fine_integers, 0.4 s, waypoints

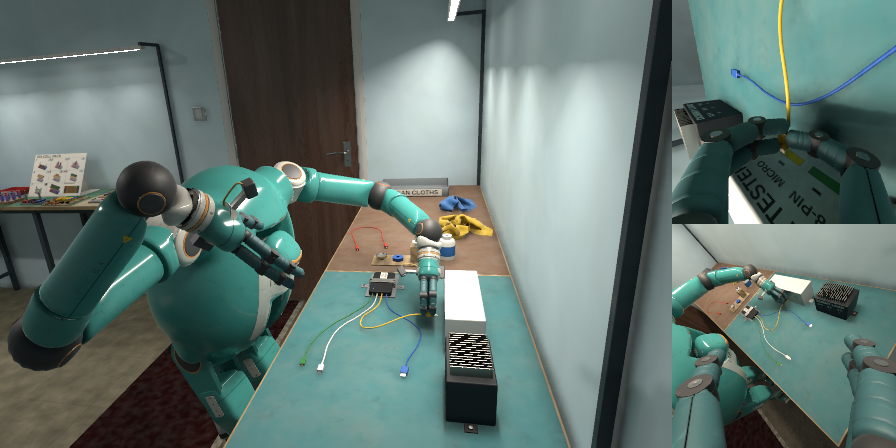R 331 -333 368, 29 73 -61, 73 -59 -35, 126, tips 0 -75 146, 12 74 147, -12 74 147. L 510 73 40, 12 -68 -72, -13 71 -69, 1, tips 0 11 128, 12 -3 132, -12 -11 132. Base. Camera 701 -926 631, -37 87 -31, 93 37 -7
33116,-33316,36771,-22022,-8448,-7850,12610,0,-7490,14558,1151,7363,14674,-1152,7363,14674,51034,7288,4020,-2531,28501,-11389,55,0,1053,12820,1152,-332,13169,-1152,-1091,13164,0,0,0

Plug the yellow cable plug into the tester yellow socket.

33143,-33331,36755,-22020,-8445,-7847,12610,0,-7487,14560,1151,7360,14675,-1151,7360,14675,52362,7425,4006,-2447,28569,-11394,0,0,-519,11755,1151,1163,12026,-1152,503,12159,-15,4,3
